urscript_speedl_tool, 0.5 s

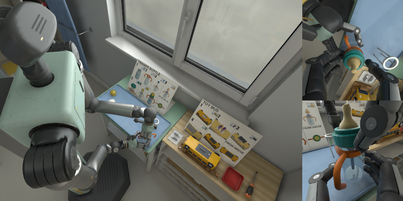R 40 1086 498, 89 21 41, 41 0 -91, 51, tips 0 -35 145, 23 33 146, 0 33 147, -23 33 146. L 46 1006 497, 0 100 0, 36 0 93, 64, tips 0 42 145, 23 -40 147, 0 -40 147, -23 -40 147. Base. Camera 1139, 5 79 61, 100 -7 0

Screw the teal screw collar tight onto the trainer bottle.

speedl(in_tool([0.000, 0.000, 0.000, 0.00, 0.00, 0.00]), a=5) # right
rq_move(182) # right
set_thumb([0.000, 0.000, 0.000]) # right
set_index([0.000, 0.000, 0.000]) # right
set_middle([0.000, 0.000, 0.000]) # right
set_ring([0.000, 0.000, 0.000]) # right
speedl(in_tool([-0.002, 0.001, 0.000, -0.01, 0.00, -2.07]), a=5) # left
rq_move(127) # left
set_thumb([0.000, 0.000, 0.000]) # left
set_index([0.000, 0.000, 0.000]) # left
set_middle([0.000, 0.000, 0.000]) # left
set_ring([0.000, 0.000, 0.000]) # left
set_base([0.000, 0.000, 0.000])
